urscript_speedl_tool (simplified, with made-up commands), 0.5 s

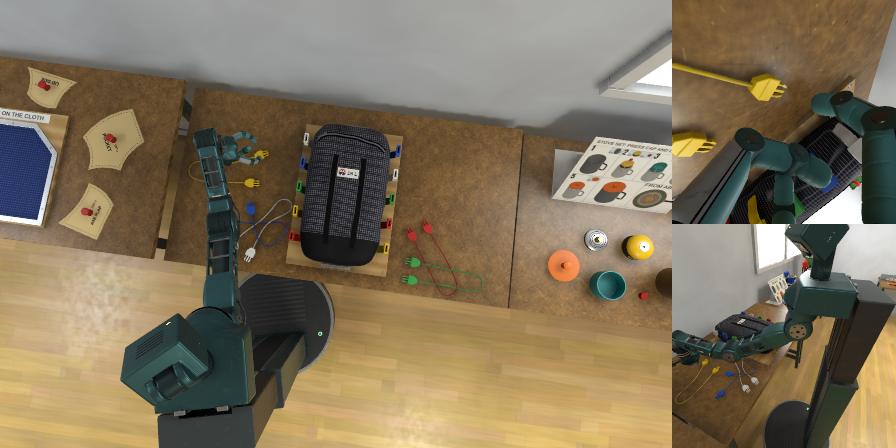R -315 1456 437, 61 77 20, 73 -64 24, 51, tips 0 29 106, 32 18 152, -31 18 152. Base. Camera 1524, -1 99 12, 100 1 0

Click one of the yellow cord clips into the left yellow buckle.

speedl(in_tool([0.002, -0.058, 0.074, 0.00, -0.03, 0.07]), a=5)
rq_move(166)
set_thumb([0.000, 0.000, 0.000])
set_index([0.000, 0.000, 0.000])
set_middle([0.000, 0.000, 0.000])
set_base([0.000, 0.000, 0.000])
